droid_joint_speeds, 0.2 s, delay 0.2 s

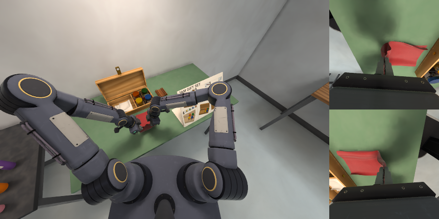R joints 3 74 50 97 -73 57 -32, 406 92 89, -4 21 -98, -91 -40 -5, 2. L joints 23 36 17 130 -69 12 -12, 373 166 89, 17 -29 -94, 92 40 5, 2. Torso joints 585. Base. Head 0 55. Camera 45 2 788, 57 0 -82, 0 -100 0

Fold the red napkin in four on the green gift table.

[-0.17, 0.29, 0.00, -0.90, 0.21, 0.25, -0.62, 1.00, 0.24, 0.40, 0.34, -0.71, 0.42, 0.56, -0.64, 0.96, -0.001, 0.000, 0.000, 0.00, 0.00, 0.00]
